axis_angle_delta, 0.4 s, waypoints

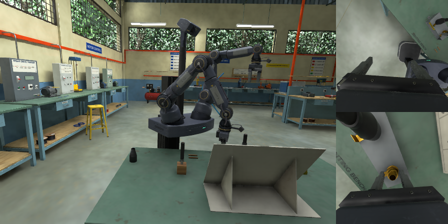R 433 -51 98, 0 0 -100, 51 -86 0, 44. L 313 422 500, 0 0 -100, 0 -100 0, 110. Base. Camera 1034 -913 515, -79 59 -19, 59 80 3

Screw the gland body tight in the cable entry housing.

right position: -0.1 0.0 0.0; rotation: 0.01 0.00 1.00 53.3
left position: 0.0 0.0 0.0
base: 0.0 0.0 0.0
